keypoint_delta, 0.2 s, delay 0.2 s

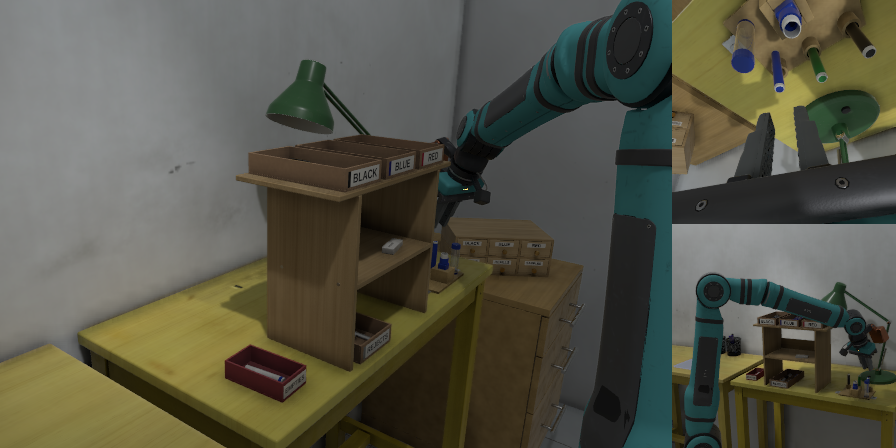R 239 329 1136, -24 90 35, -84 0 -55, 20. Camera 451, 1 29 96, 100 -4 0

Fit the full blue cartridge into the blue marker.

R499523503501500500500500501
